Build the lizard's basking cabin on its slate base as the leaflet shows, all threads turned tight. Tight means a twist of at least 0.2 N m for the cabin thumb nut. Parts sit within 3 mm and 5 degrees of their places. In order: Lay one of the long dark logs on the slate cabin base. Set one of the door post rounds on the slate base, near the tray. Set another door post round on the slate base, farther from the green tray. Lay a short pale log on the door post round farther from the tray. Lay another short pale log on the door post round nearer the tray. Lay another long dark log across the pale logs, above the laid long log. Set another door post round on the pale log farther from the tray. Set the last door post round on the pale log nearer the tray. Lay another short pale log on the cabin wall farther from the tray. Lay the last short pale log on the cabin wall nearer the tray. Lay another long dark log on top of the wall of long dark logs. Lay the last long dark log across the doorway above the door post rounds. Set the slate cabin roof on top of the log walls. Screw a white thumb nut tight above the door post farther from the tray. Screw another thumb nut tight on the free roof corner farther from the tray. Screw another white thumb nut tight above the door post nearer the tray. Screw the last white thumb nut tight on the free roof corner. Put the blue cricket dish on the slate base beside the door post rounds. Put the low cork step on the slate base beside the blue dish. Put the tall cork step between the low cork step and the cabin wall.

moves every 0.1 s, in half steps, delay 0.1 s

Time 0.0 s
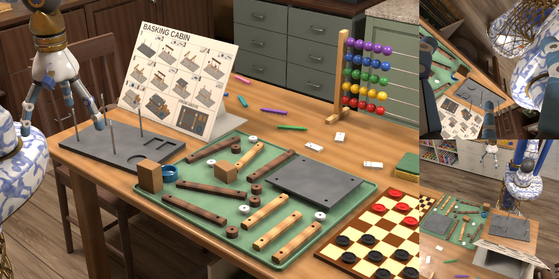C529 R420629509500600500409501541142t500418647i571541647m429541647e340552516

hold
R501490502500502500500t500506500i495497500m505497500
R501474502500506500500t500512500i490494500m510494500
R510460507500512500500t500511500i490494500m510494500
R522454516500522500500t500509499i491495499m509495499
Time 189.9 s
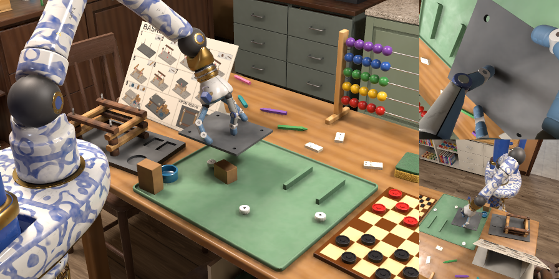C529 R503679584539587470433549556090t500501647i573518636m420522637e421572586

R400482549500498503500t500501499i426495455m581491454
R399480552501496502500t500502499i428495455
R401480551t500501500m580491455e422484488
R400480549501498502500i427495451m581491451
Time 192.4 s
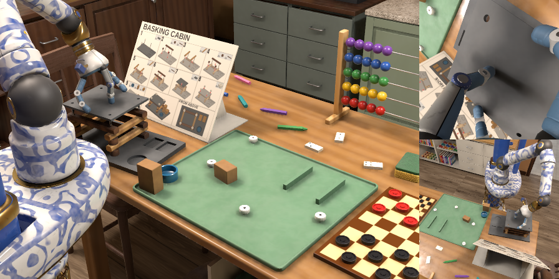C529 R420674626541588475429548551091t500501646i573518636m420522636e369572581

Rt500500501i426495451
Rm580491451
R500500500500500500500i427495452m579491453
R499506498499500498500t500501500i427495451m580491455
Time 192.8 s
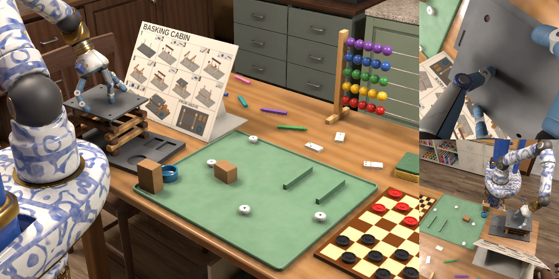C529 R420674626541588475429548551091t500502647i573518636m420522636e369572580

R499510498t500500499i427495452m580491454
R497508500t500499500m580491452
R500504500i426495455m581491454
R500504500t500501499i428495453m579491453
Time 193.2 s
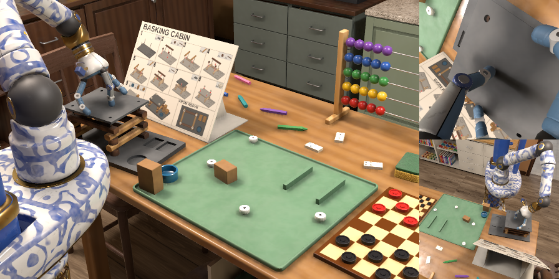C529 R420676626542587474429549551091t500502646i573518636m420522636e368574582

R500506500t500499501i426495455m581491454
R500508500i427495455m580491455
R500508500m580491452
R498508501i426495451m582491454
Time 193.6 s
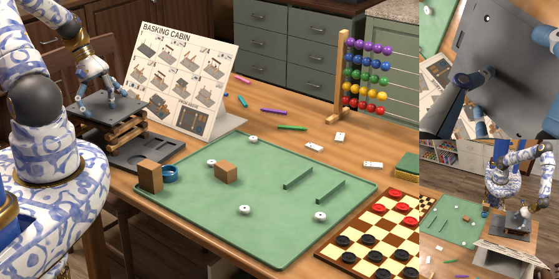C529 R420678626542587474429549551091t500502646i573518636m420522636e368574583

R497504500t500501499m579491454
R499500498t500499500i427495452m580491455
Ri427495451m580491454
Rt500499501i427495452m581491452
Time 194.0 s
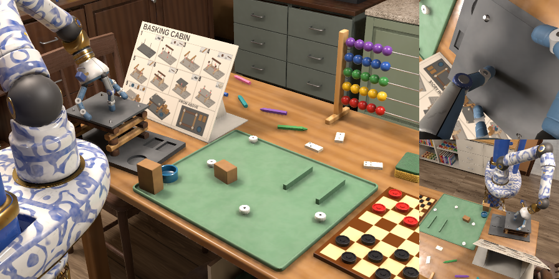C529 R420680626542587474429549551091t500502646i573518636m419522636e368575583

Ri426495452m582491454
R500498500i426495455m581491455
R500502500t500499500i428495453m581491454
R500506500t500499501i426495455m581491451
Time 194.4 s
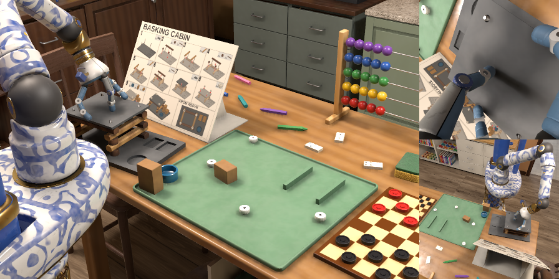C529 R420680626542587474429549551091t500502647i573518636m419522636e368575583

R498508501t500499500i427495455m581491450
Rm582491454
Ri426495451m581491455
R500500500t500499501m580491454
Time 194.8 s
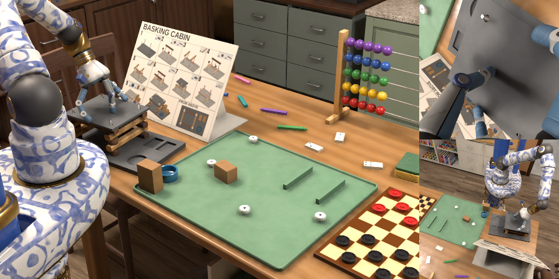C529 R420681626541587473429549551091t500501646i573518636m419522636e368576584

Ri427495452m579491453
Ri427495451m581491452
Rt500494502i449490481m559486481
Rt500469508i462500498m546493497
Rt500431505i484512506m522507506
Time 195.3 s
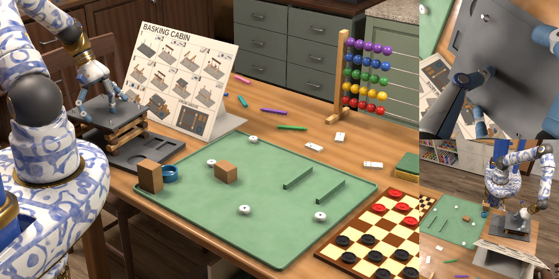C529 R420681626541587473429549551092t500498648i573518636m419522636e368576584

Rt500409486i512527501m494526499
R497502500500500500500t500428477i522532494m485531493
Ri519529492
Rt500482487i516524488m488518490
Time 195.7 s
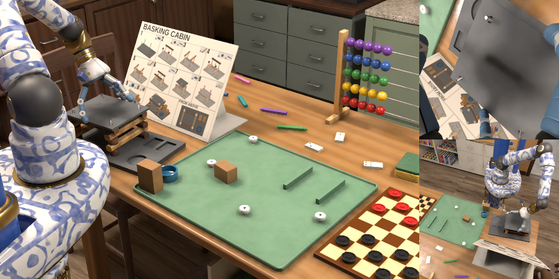C529 R420681626540588474428548551142t500403637i588540637m409545634e369575584

Rt500491492i505510493m495508493
Rt500494494i502505497m499503498
Rm501500500
Ri501501499m501499501
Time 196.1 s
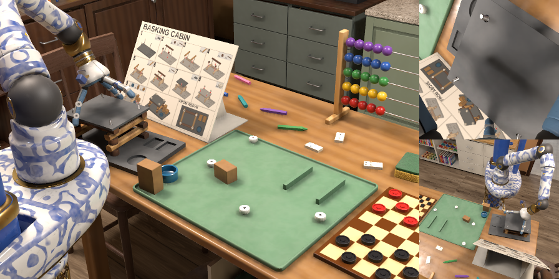C529 R419682626541587474429549551142t500391627i595554629m404556628e368576584

R500488500
R500472500i499500500m501500500
R506452495t500506505i493496505m506496505e503474478
R516438488500502500500t500512510i489494508m511494508e507466470
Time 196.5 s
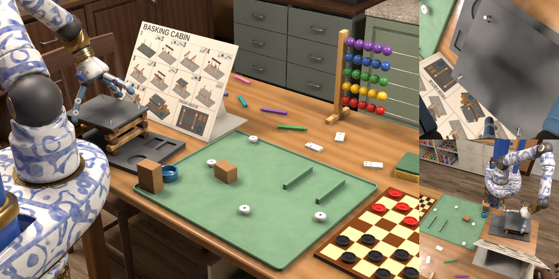C529 R419678626541587474429549551142t500391628i594554630m407554630e368575583

R539448471501506502500i489494509m511493509e521460472
R567472450504510505500t500512509i490494508m510494507e536462478
R587494436504512505500t500513509i491495507m508495507
R590506433505512506500t500512508i489494508m510494508
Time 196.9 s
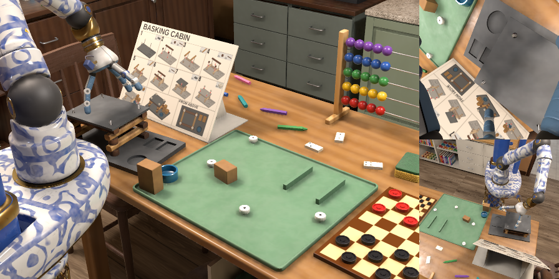C529 R430669618538589474430546555142t500406639i581547640m419547639e373567578

R590512433505514506500t500511505i488493506m511494506
R590516433505516506500t500509503i488493504m514492504
R592518432505516506500t500507501i489493501m513493501e558492507
R590516433506516505500t500504500i490494500m509495500e560494508
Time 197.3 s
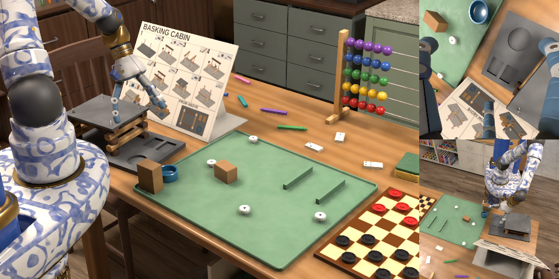C529 R451673602529592473435540565137t500421647i565538647m435537647e388562577

R587516433508518507500t500504500i490494500m509495500e568494504
R589516432508518507500t500506500i490494500m511494500e575496504
R590516433508518507500t500510500i490494500m511494500e580500500
R590516433509518506500t500510500i490494500m510494500e585502497
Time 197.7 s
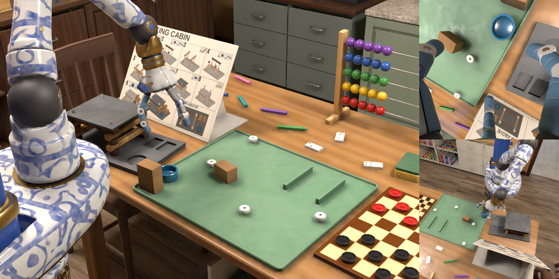C529 R468676590522594475441533573116t500427647i554531647m446531647e399561578

R589516432509518506500t500510500i490494500m511494500e587504493
R590516431509518506500t500509500i490494500m511494500e589508489
R592516432509520506500t500509500i490494500m510494500
R590516433511520504500t500509500i490494500m510494500
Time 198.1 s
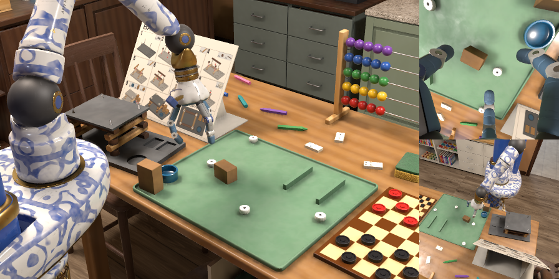C529 R489680574513597479452525584085t500442647i541523647m460523647e423563576

R589516432511518504500t500510500i489494500m510494500
R589516432510518503500t500510500i489494500m510494500
R589516432510518503500t500510500i489494500m510494500e585530470
R589516432511518502500t500512500i494497500m509495500e582534466
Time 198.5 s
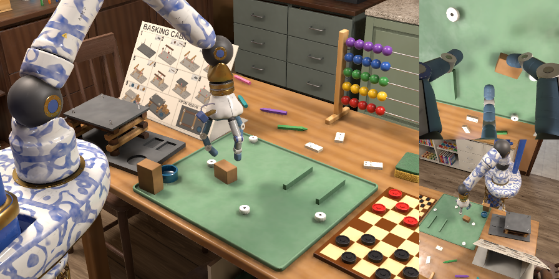C529 R505684562507598483461518590062t500453647i530517647m470517647e438567572

R590516431511518502500t500512500i495497500m504497500
R589516432511518502500t500512500i497498500m503498500
R589518432510516503500t500509500i499499500m501500500
R588518435508516501500t500503499i494497498m506497498
